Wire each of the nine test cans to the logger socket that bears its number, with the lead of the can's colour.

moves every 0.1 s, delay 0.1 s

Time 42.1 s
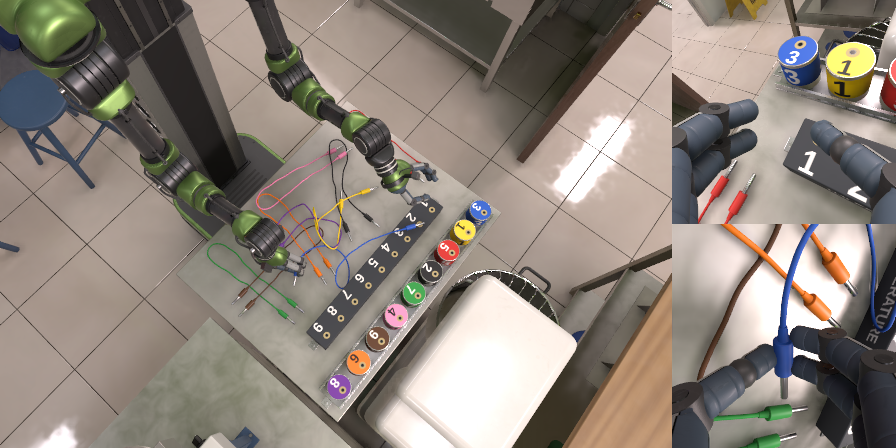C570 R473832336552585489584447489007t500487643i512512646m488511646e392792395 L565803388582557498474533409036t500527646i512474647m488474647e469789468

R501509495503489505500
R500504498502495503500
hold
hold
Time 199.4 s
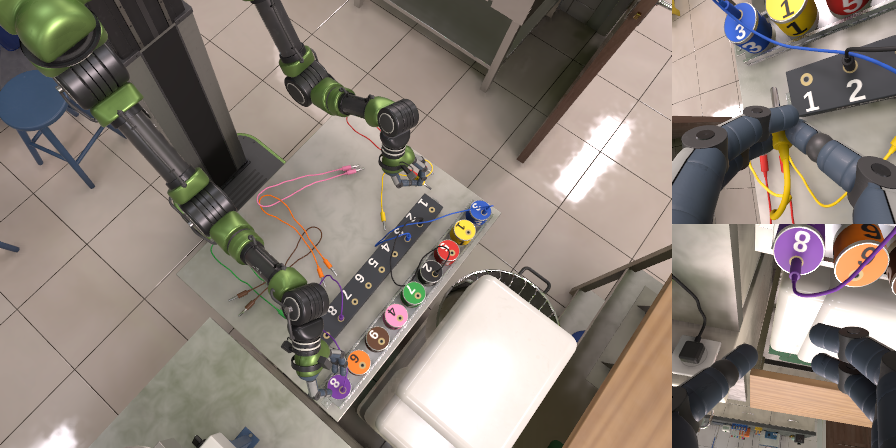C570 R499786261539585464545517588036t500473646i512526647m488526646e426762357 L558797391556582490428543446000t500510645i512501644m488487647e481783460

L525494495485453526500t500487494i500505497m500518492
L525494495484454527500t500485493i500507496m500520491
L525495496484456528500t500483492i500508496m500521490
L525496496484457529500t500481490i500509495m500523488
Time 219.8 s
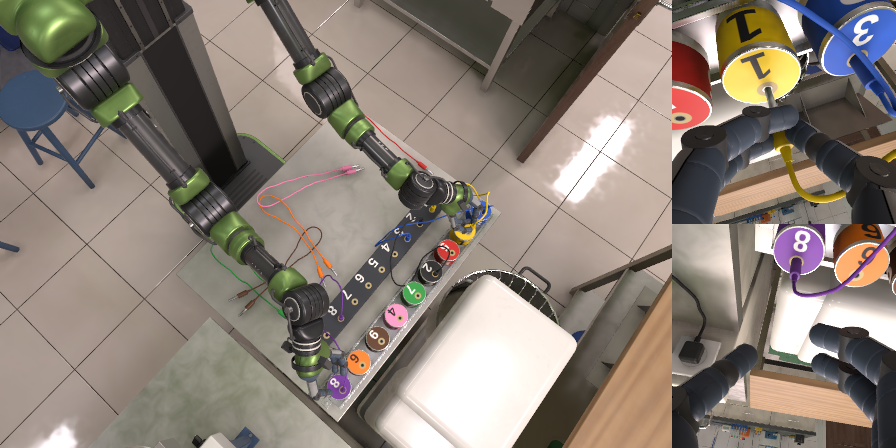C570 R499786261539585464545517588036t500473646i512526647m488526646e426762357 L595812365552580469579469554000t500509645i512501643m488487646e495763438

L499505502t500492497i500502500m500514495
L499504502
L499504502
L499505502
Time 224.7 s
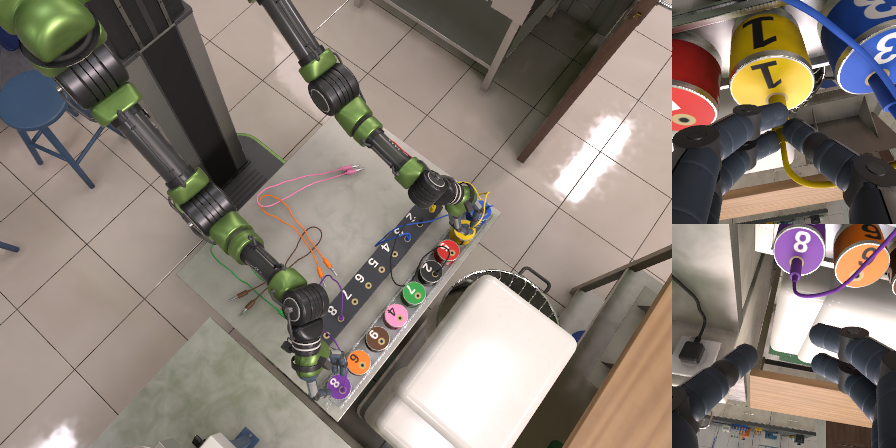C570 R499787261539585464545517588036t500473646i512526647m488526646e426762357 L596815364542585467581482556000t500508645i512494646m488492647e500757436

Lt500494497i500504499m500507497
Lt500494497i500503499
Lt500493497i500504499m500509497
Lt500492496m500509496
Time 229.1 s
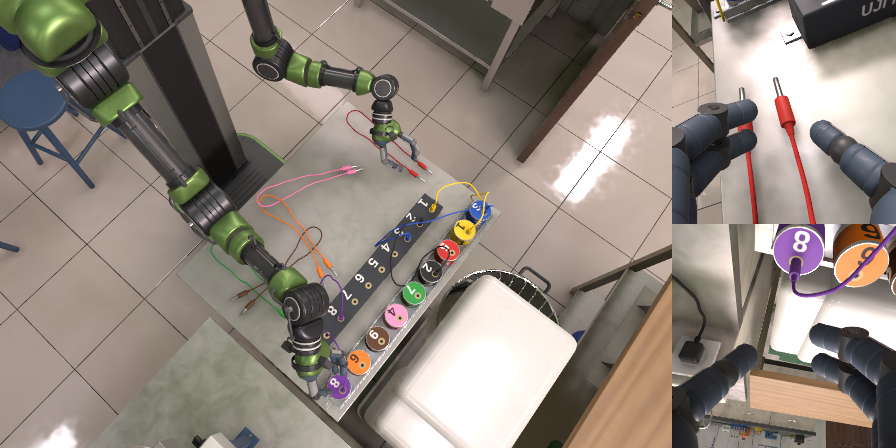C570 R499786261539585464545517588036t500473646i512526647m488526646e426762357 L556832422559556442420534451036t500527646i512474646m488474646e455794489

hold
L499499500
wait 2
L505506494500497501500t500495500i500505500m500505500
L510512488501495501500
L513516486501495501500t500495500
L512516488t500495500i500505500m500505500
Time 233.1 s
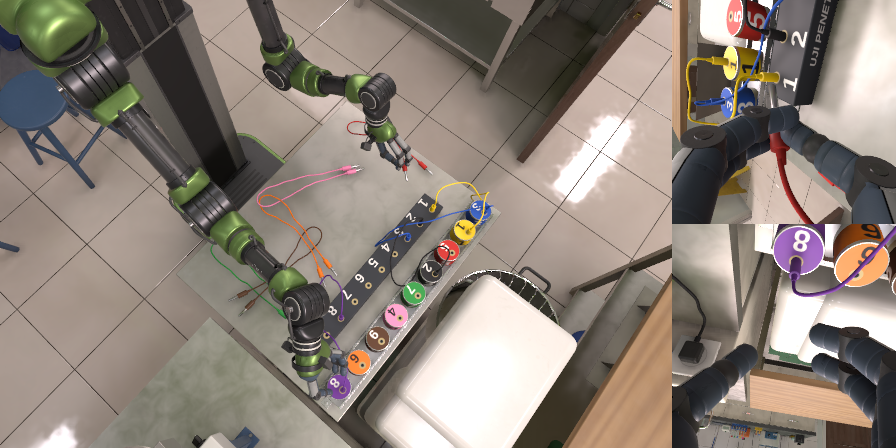C570 R499786261539585464545517588036t500473646i512526647m488526646e426762357 L547804405553563442451578540000t500507643i512501643m488486647e464792478

L484481433530532476500t500496499i500501500
L484483433532531478500
L483488433534530481500t500493497
L483493433535529484500
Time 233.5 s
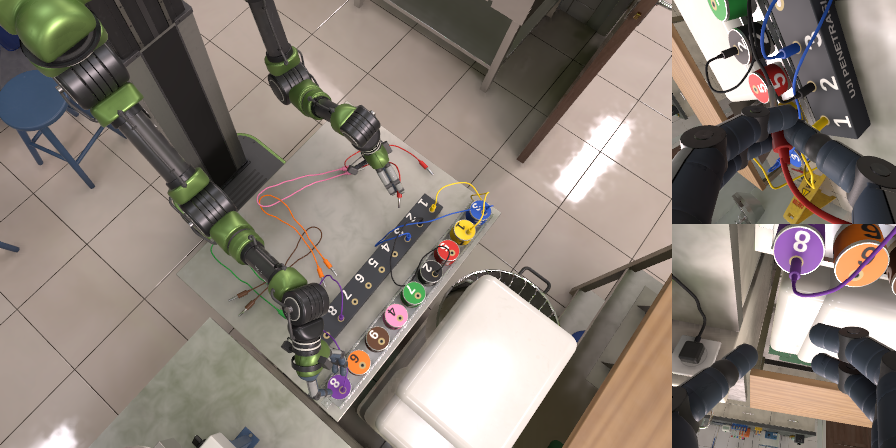C570 R499786261539585464545517588036t500473646i512526647m488526646e426762357 L541797382550567445495566575000t500509644i512500644m488487646e469788462

L482499432536528485500
L483505432535528484500
L483515437533529482500t500492497i500503499m500513495
L485526445530530482500t500489496i500505498m500515494
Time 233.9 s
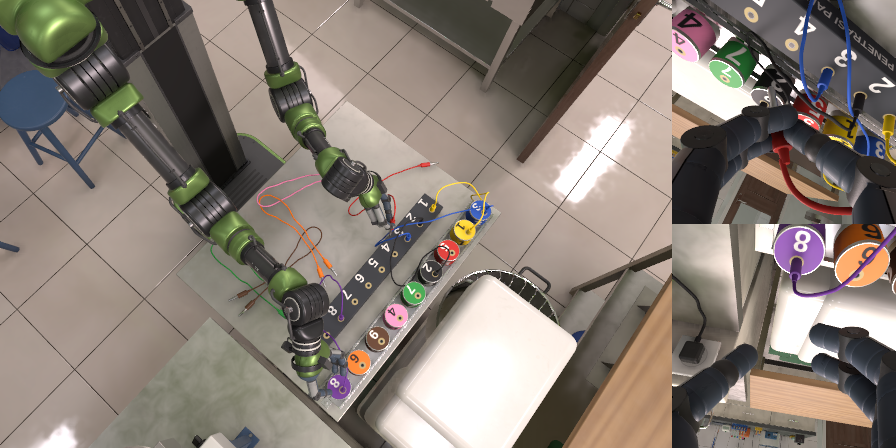C570 R499786261539585464545517588036t500473646i512526647m488526646e426762357 L535797358547578459534527590000t500509644i512500644m488487646e470777440

L488536459525528483500t500487494i500507497m500517493
L493540474518522487500t500485492i500508495m500519491
L496538488512515491500t500483491i500509494m500521490
L499529496506509495500t500481490i500511494m500523489
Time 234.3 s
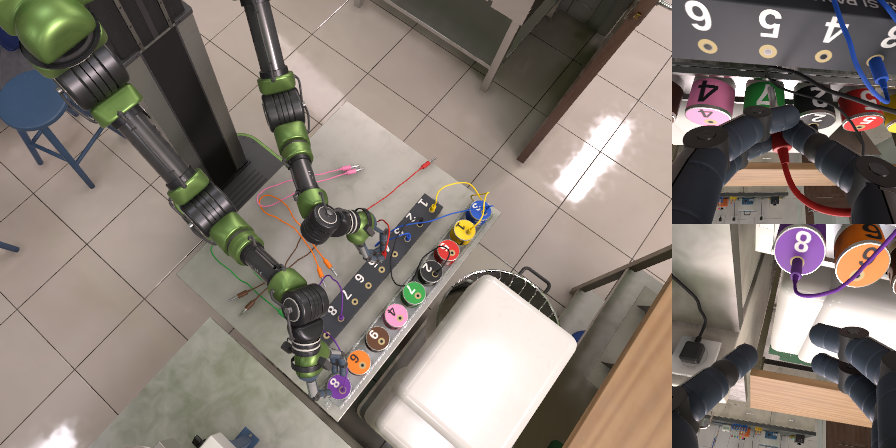C570 R499786261539585464545517588036t500473646i512526647m488526646e426762357 L531806343551580468561493579000t500508644i512501644m488486647e466769429

L500519500t500482490i500510494
L500509501501502499500t500487494i500506497m500519491
Lt500493497i500501499m500515494
Lt500495499i500499500m500513495
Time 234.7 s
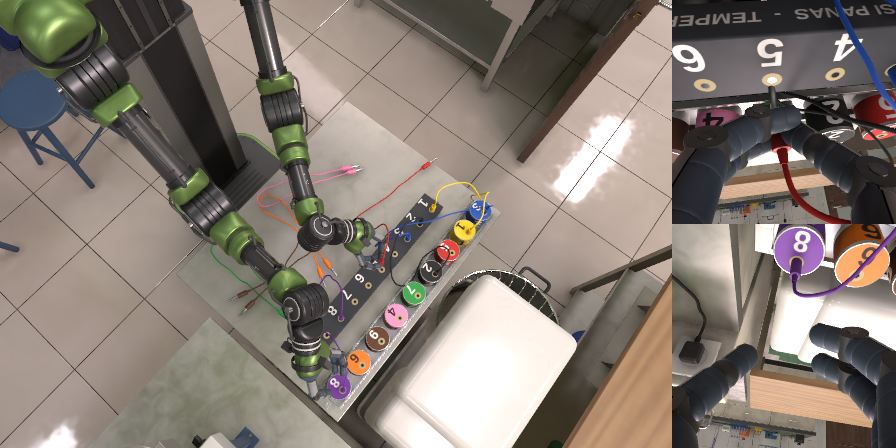C570 R499786261539585464545517588036t500473646i512526647m488526646e426762357 L531815341553579469568482571000t500507643i512502643m488486647e466769429

Lt500495498i500501500
Lt500494498
hold
hold
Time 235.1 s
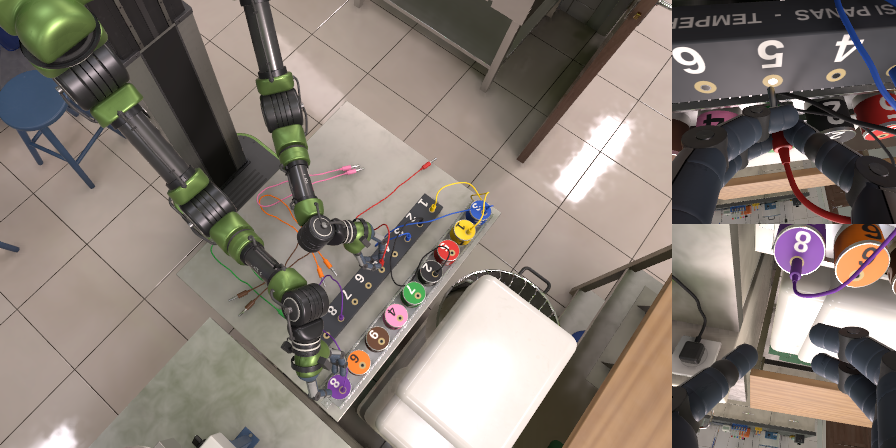C570 R499786261539585464545517588036t500473646i512526647m488526646e426762357 L531816340553579470568482571000t500509645i512501644m488487647e466769429

L500499503t500492497m500513495
L501499503
hold
hold
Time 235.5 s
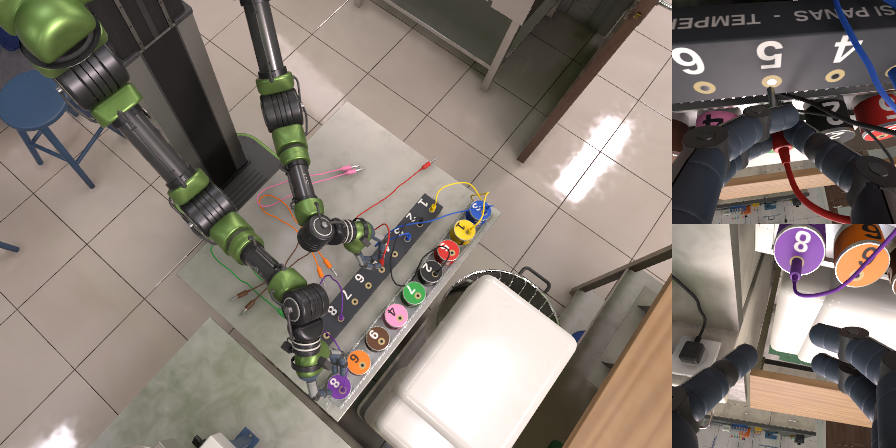C570 R499786261539585464545517588036t500473646i512526647m488526646e426762357 L531816341553579470568482571000t500508645i512501644m488487647e466769429

hold
L500499501503504500500
L501500500506507500500
L502501500508510501500
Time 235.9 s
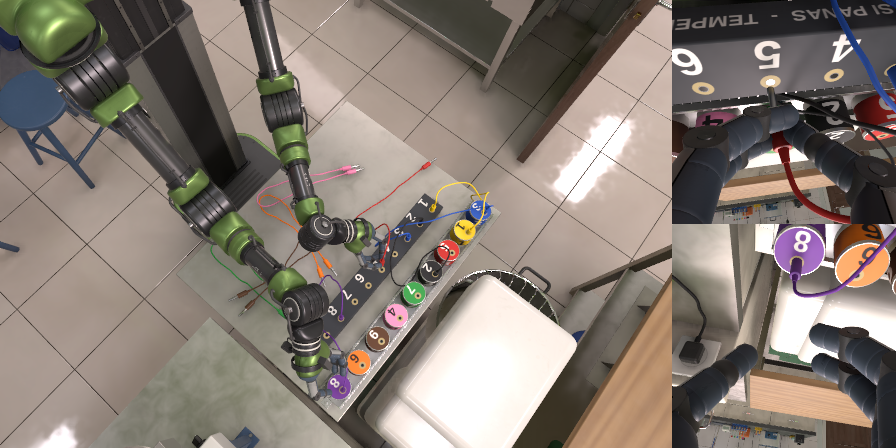C570 R499786261539585464545517588036t500473646i512526647m488526646e426762357 L531816341552580470570481569000t500508645i512501644m488487647e466769429

L502501499508510501500
L503502499506507500500
L503503498503504500500
L503504499
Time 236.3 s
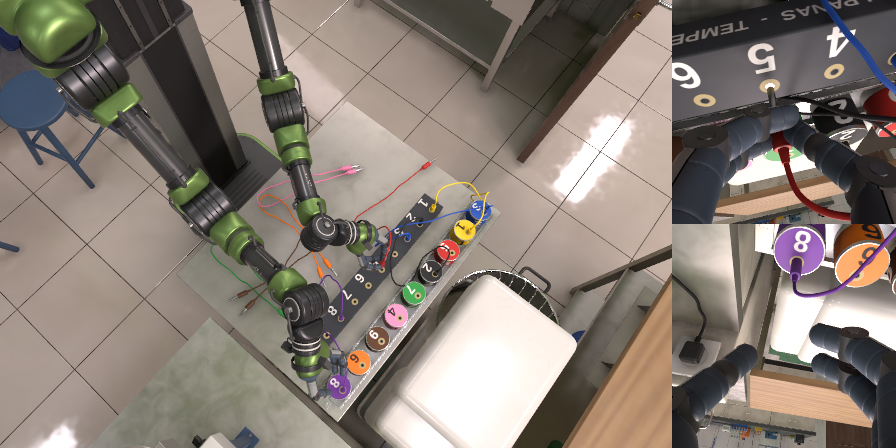C570 R499786261539585464545517588036t500473646i512526647m488526646e426762357 L532817340549583472576476560000t500508645i512501644m488487647e467769429

L502504499
L501505501
L500506501
L500506502
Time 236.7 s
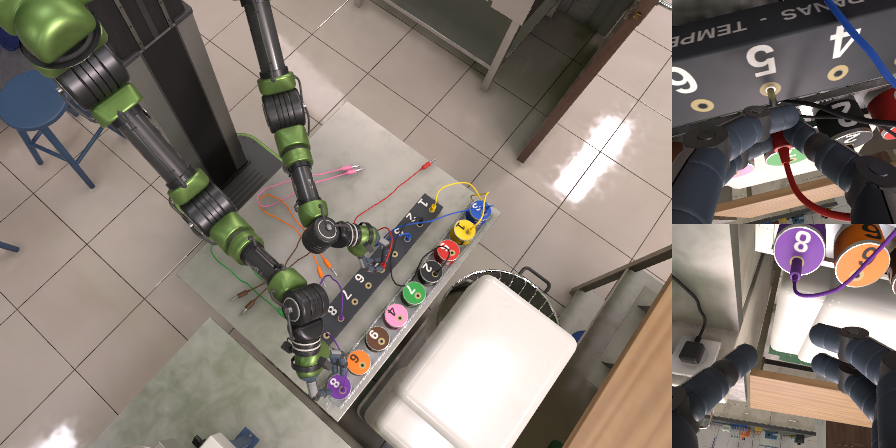C570 R499786261539585464545517588036t500473646i512526647m488526646e426762357 L533819339548583472577475559000t500508645i512501644m488487647e467768428

L500505502
L500504502
L499504502
L499505502
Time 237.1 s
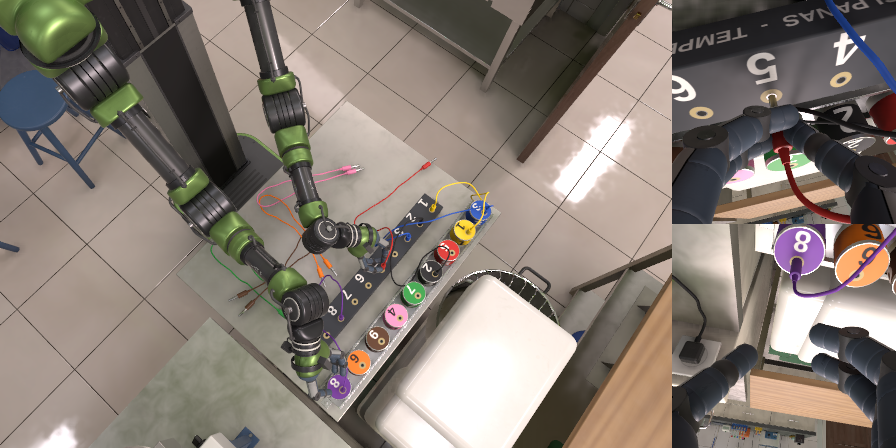C570 R499786261539585464545517588036t500473646i512526647m488526646e426762357 L533820339548583472577476559000t500508645i512501644m488487647e467767427

L499506502t500490496i500504498m500515494
L500508502t500487494i500506497m500517493
L500509502t500485493i500508496m500519492
L500508502t500483491i500509495m500520491
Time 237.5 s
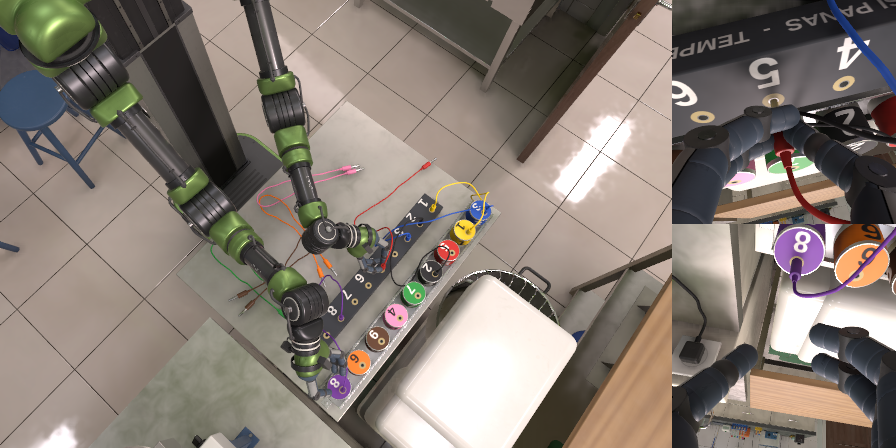C570 R499786261539585464545517588036t500473646i512526647m488526646e426762357 L532821339549583471577476559000t500508645i512501644m488488646e467767427

Lt500481489i500511494m500515494
Lt500480488i500511493m500516493
Li500512493
Lt500480488m500517493
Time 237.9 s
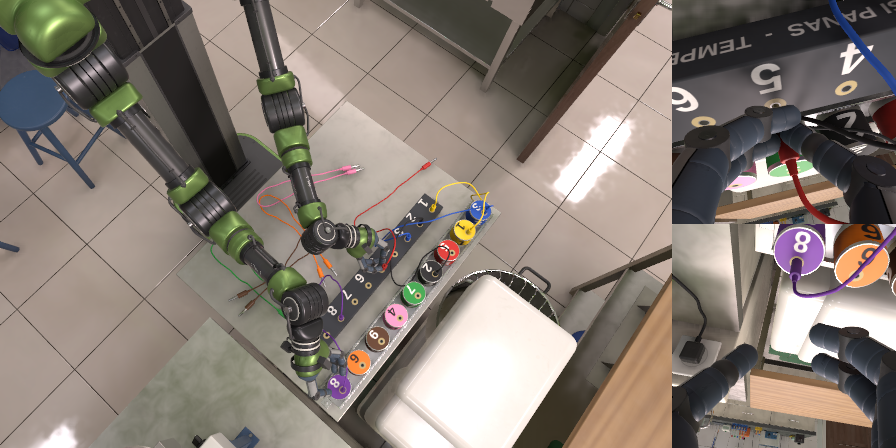C570 R499786261539585464545517588036t500473646i512526647m488526646e426762357 L532822339549582471577475559000t500506644i512502643m488491645e467767427

Li500511494
L501502502t500483490i500508495m500515494
L500500502t500494496i500497500m500506498
L500499502t500507501i500485503m500495501
Lt500512502i500481503m500491502
L501498501t500513502m500490502
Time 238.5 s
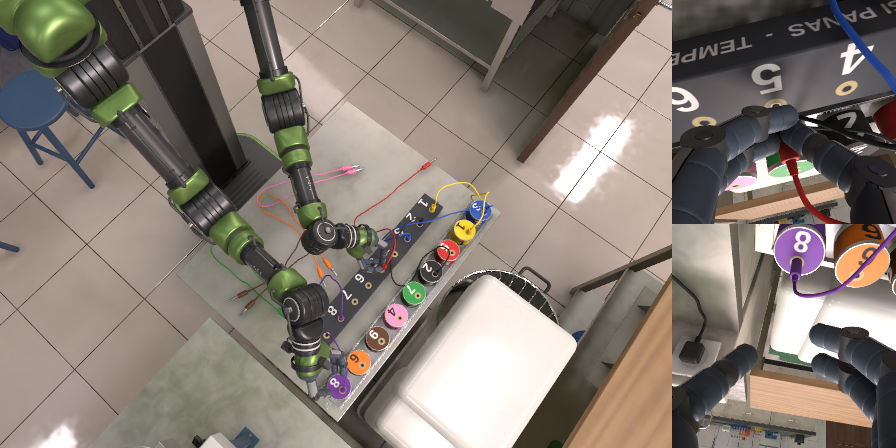C570 R499786261539585464545517588036t500473646i512526647m488526646e426762357 L532823339548583471577475559000t500507643i512499644m488491645e467767427

L502497500
L502495499500499501500t500504501m500497501
L501493500499497502500t500501500m500500499
L501490500498495503500m500501499
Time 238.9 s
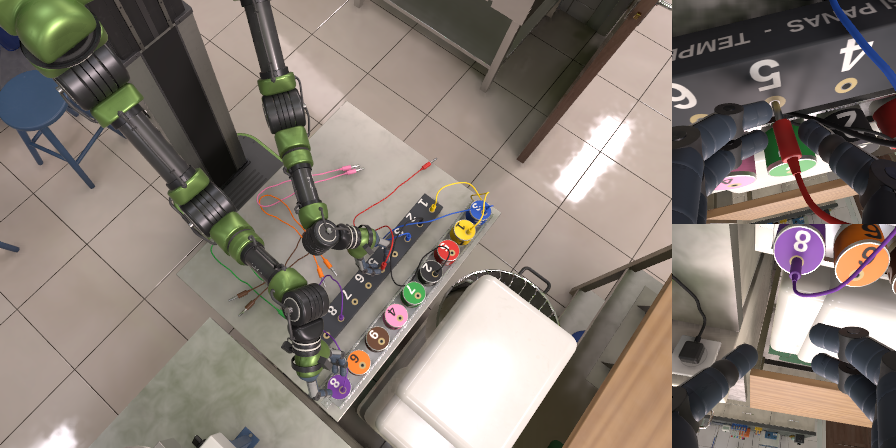C570 R499786261539585464545517588036t500473646i512526647m488526646e426762357 L533822339548583472577476559019t500519645i512483646m488481647e467767427

L501489500497494503500t500499500m500501500
L501488500497494503500
L501488501498494504500
L500490501498495503500
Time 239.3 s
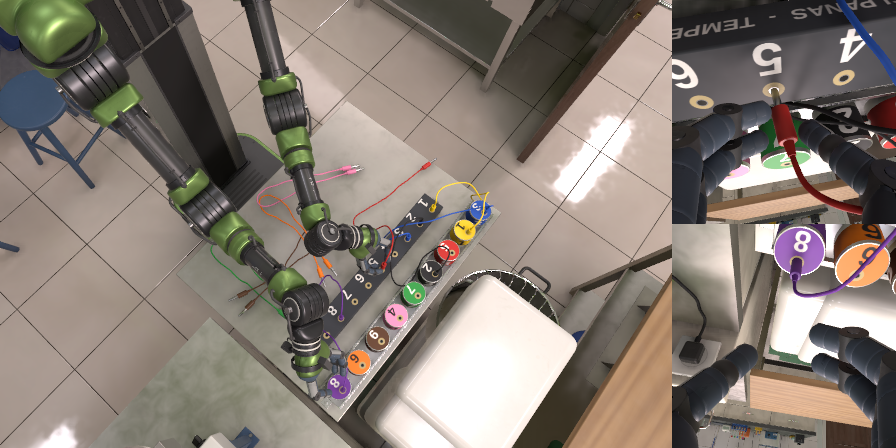C570 R499786261539585464545517588036t500473646i512526647m488526646e426762357 L533819338547584473574479564019t500519645i512483646m488482646e468765425

hold
hold
hold
hold
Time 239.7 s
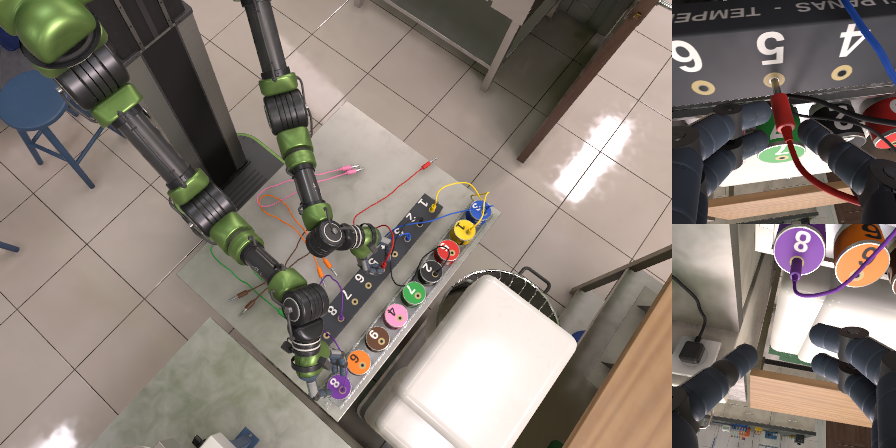C570 R499786261539585464545517588036t500473646i512526647m488526646e426762357 L533817338546585473571483568019t500518646i512483646m488482647e469763424

L500498504t500496500i500504500m500505500
L501497506t500495500m500506500
Lt500495500i500504500
Lt500495500i500505500m500506499
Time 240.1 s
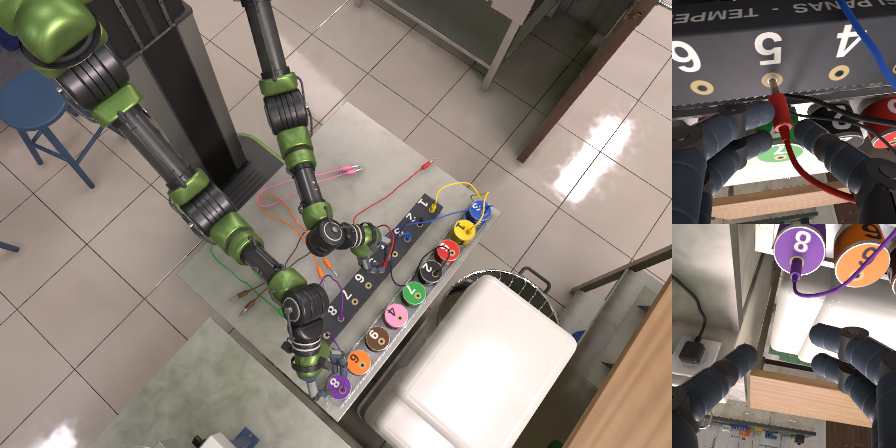C570 R499786261539585464545517588036t500473646i512526647m488526646e426762357 L533816339546585473571483568013t500516646i512485646m488485647e469764424

Lt500495500m500506499
L500500502t500495500i500504500m500506500
L499503500t500495500i500505500m500505500
L499508498t500499500m500502500
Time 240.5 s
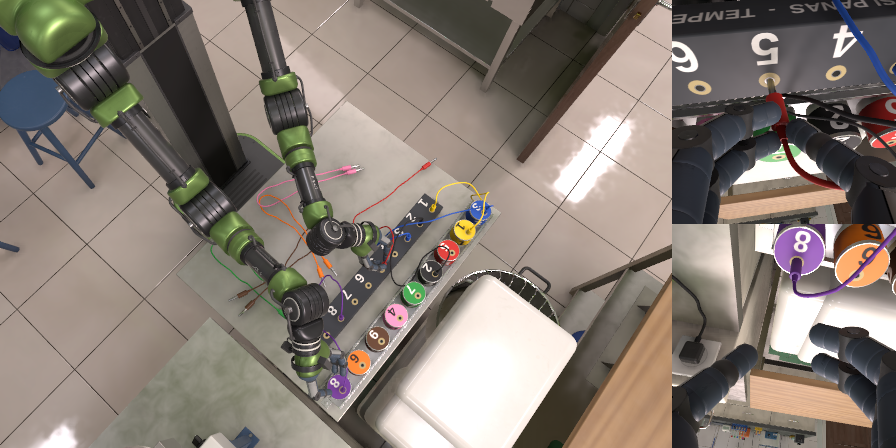C570 R499786261539585464545517588036t500473646i512526647m488526646e426762357 L533816339546585473571483568002t500510646i512490646m488492647e469764425

L499513498i500505500m500499499
L499518499i500505500
L499522501i500505500m500499500
L501522502i500506499
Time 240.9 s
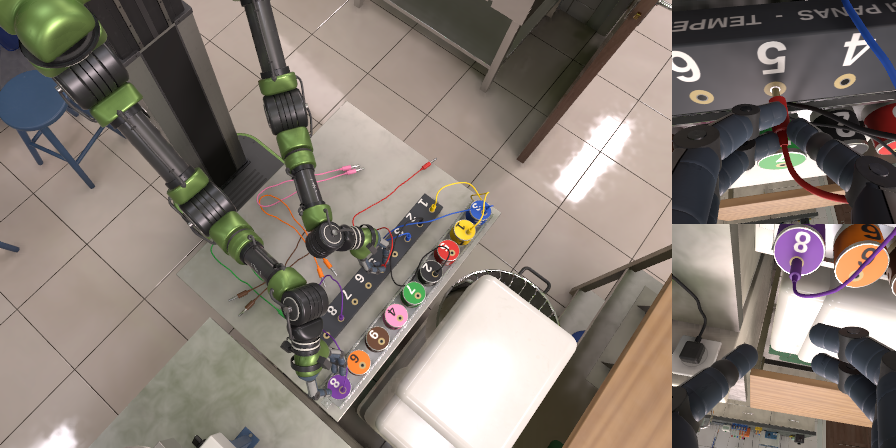C570 R499786261539585464545517588036t500473646i512526647m488526646e426762357 L533820338546584473571483568002t500512646i512494647m488492646e469762423

L502523504i500506500m500498501
L503522505t500488495i500505497m500503499
L503509503t500472485i500516491m500515494
L503497503t500461472i500526482m500525486
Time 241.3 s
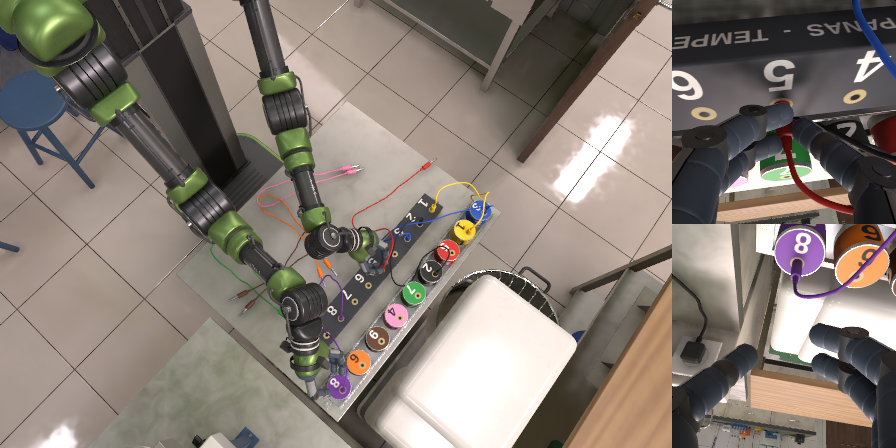C570 R498786261539585464545517588036t500473646i512526647m488526646e426762357 L532823338546584472571483568001t500514647i512498646m488493644e469761422

L501491503t500459469i500525483m500529484
L501488502t500462471i500519486m500531482
Lt500469477i500516489m500528483
L495491500t500474480i500513491
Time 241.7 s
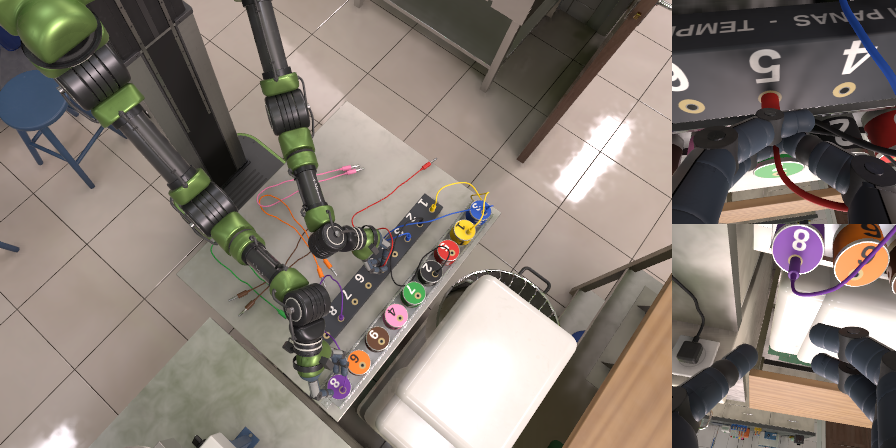C570 R500787261539585464545517588036t500473646i512526647m488526646e426762357 L534822339546585474571483568000t500500639i512510638m488494645e470762423

hold
hold
hold
hold
L495495499t500478484i500509493m500523485
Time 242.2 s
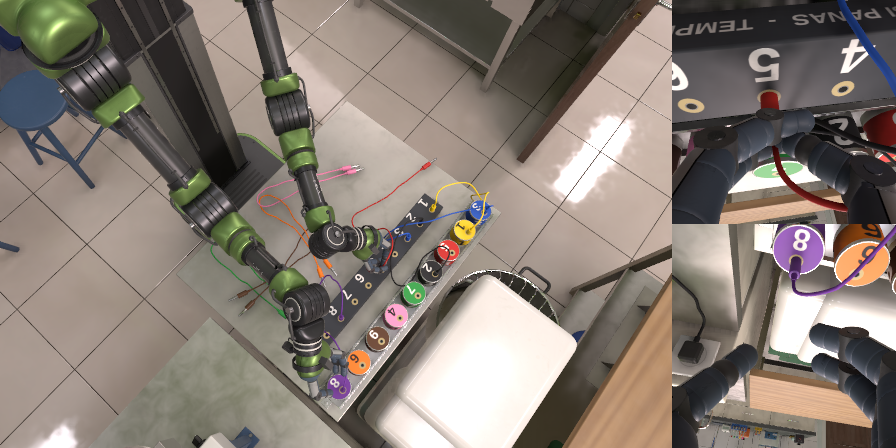C570 R500786261539585464545517588036t500473646i512526647m488526646e426762357 L535822339546585474571482568000t500500639i512510638m488494645e470762423

L494498499t500496496i500492502m500507494
Lt500518504i500471507m500487500
Lt500527506i500465508m500480501
L493492501t500530507m500478502
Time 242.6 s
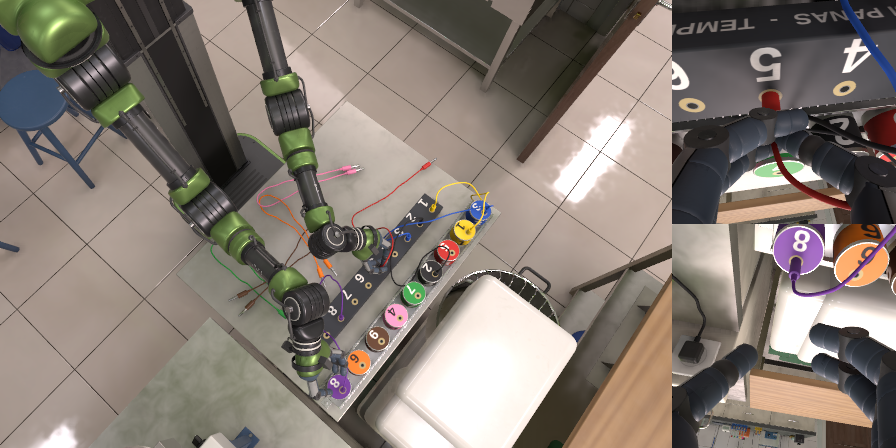C570 R499786261539585464545517588036t500473646i512526647m488526646e426762357 L534822338546585474571483568000t500504639i512505638m488490645e470762423

L494485503t500526505m500484502
L494472506499500500500m500494500
L492460509496498500500t500502500m500499500
L494454517486493498500t500495500m500502500
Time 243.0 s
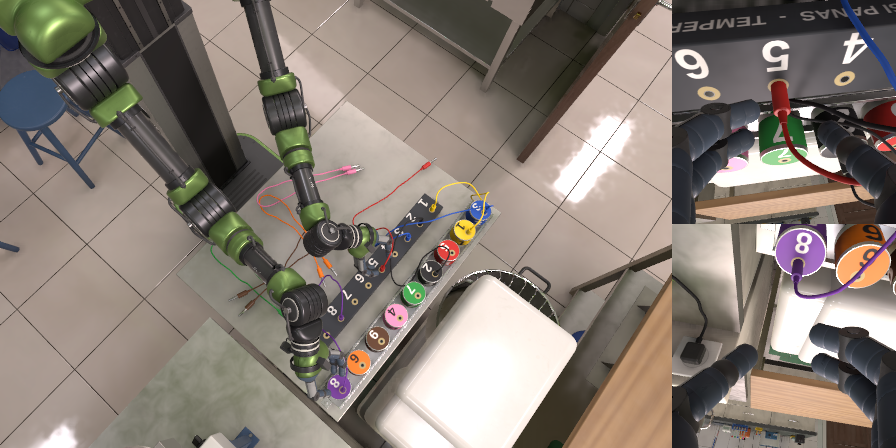C570 R499786261539585464545517588036t500473646i512526647m488526646e426762357 L531816339546584473571483568043t500534646i512475647m488472647e468764424

L498455525475486496500t500494499
L505466534465480494500
L510478538460477493500
L513489541457475493500t500499500
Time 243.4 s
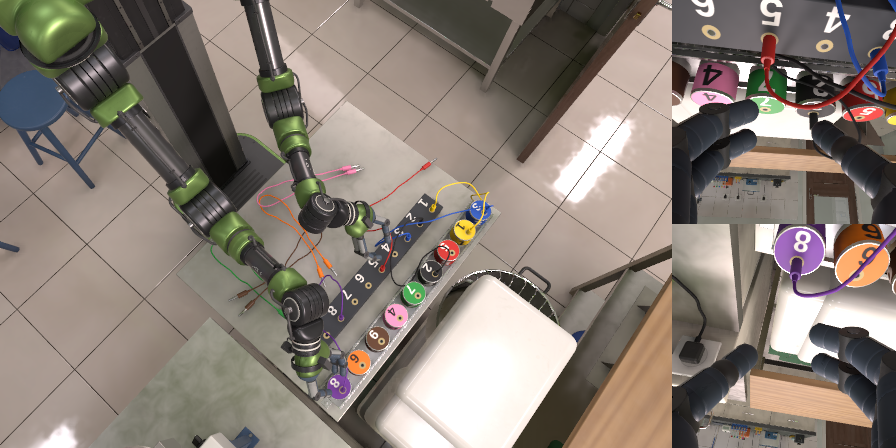C570 R499786261539585464545517588036t500473646i512526647m488526646e426762357 L532802347555572458559503581037t500528645i512474647m488474647e465775435

L514494541456474494500
L515496541456473495500
L515497540456473495500
L514497540456472496500
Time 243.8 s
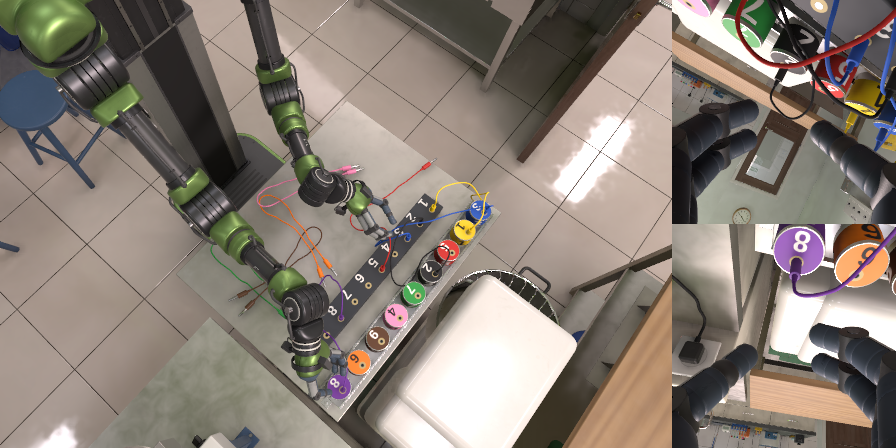C570 R499786261539585464545517588036t500473646i512526647m488526646e426762357 L537799360574543448534543583036t500527645i512474647m488474647e462785452

L514498539456471496500
L515498539456471497500
L515499539456471498500
L515499538456471499500
